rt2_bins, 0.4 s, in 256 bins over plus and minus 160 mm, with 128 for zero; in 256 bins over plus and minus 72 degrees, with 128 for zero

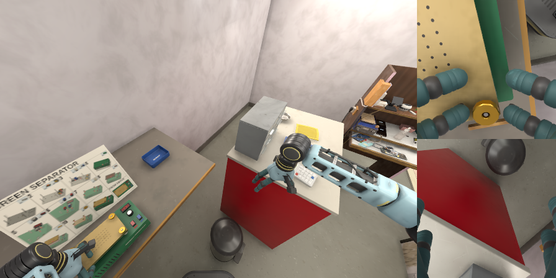R 419 -258 255, 0 0 -100, 0 100 0, 112, tips 19 -66 131, 19 66 131, -19 66 131, -19 -66 131. L 188 434 94, 6 -7 -100, -77 -64 0, 29, tips 19 22 109, 19 -22 109, -19 -23 109, -19 23 109. Base. Head 0 43. Camera 136 -1 775, 73 0 -68, 0 -100 0

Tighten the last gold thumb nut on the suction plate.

0 128 128 128 128 128 128 0 128 128 128 128 128 128 128 128 128 128 128 128 131 140 128 128 128 208 189 128 128 128 128 128 128 128 128 128 128 128 128 128 128 128 128 128
